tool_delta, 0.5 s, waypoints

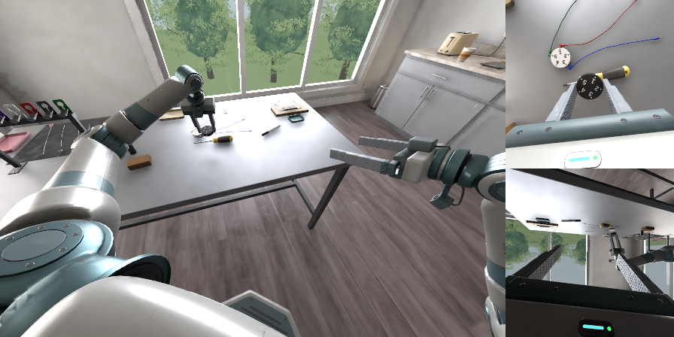R 269 294 364, -55 36 75, -83 -12 -55, 128. L -221 453 696, -1 96 29, 100 -1 6, 59. Camera 1396, 0 72 69, 100 0 0

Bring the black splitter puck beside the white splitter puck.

R500500500 L596418543515493447490
